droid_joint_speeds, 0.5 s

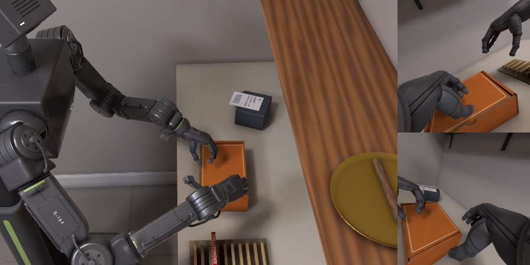R joints 35 35 -34 92 74 -53 -3, 572 -109 162, -2 48 -88, 83 50 26, 62, tips 12 2 104, 18 77 106, 3 76 105, -10 77 102, -23 78 91. L joints 15 16 -34 115 5 -67 46, 509 33 124, 20 -34 -92, -98 1 -21, 24, tips 13 -21 105, 18 -57 106, 3 -58 105, -11 -58 102, -23 -60 92. Torso joints 801. Base. Camera 499 -944 1230, -1 71 -71, 100 0 -1

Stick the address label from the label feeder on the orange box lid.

[0.00, -0.01, 0.00, 0.00, -0.01, 0.00, 0.00, 0.22, 0.000, 0.000, 0.000, 0.000, 0.000, 0.000, 0.000, 0.000, 0.000, 0.000, 0.000, 0.000, 0.000, 0.000, 0.000, 0.00, 0.00, 0.00, 0.00, 0.00, 0.00, 0.00, 0.71, 0.000, 0.000, 0.000, 0.000, 0.000, 0.000, 0.000, 0.000, 0.000, 0.000, 0.000, 0.000, 0.000, 0.000, 0.000, 0.000, 0.000, 0.000, 0.000]
